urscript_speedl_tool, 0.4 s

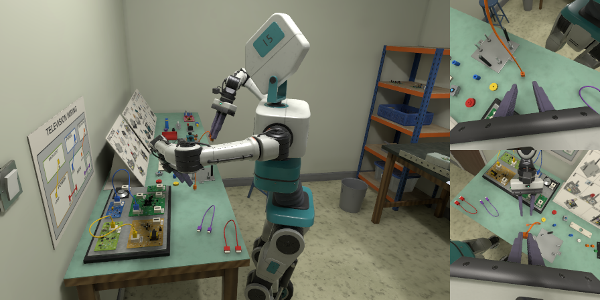R -46 443 1290, -34 91 -23, -57 0 82, 13. L -164 642 1209, 35 85 39, 75 -1 -66, 42. Base. Camera 1565, 1 37 93, 100 -2 0

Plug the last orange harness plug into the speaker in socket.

speedl(in_tool([0.000, 0.000, 0.000, 0.00, 0.00, 0.00]), a=5) # right
rq_move(255) # right
speedl(in_tool([0.009, -0.011, 0.011, -0.02, 0.01, 0.05]), a=5) # left
rq_move(172) # left
set_base([0.000, 0.000, 0.000])
